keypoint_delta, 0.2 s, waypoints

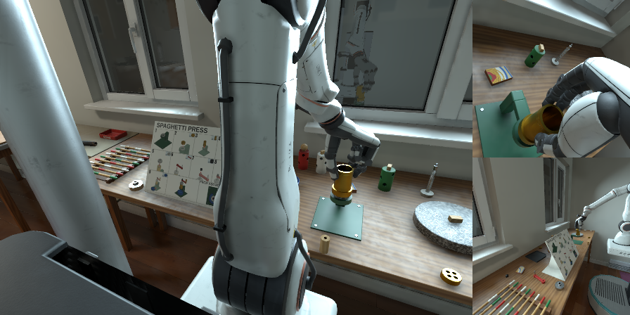R 295 408 650, 1 100 -2, 95 0 32, 42, tips 21 36 176, 34 99 178, 9 98 178, -15 61 80, -31 59 72. Base. Camera 1397, -3 46 89, 100 7 0

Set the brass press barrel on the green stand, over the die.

R498499498514499505486499495t502520495i499489497m500491497r500500500l501500500 B500500500
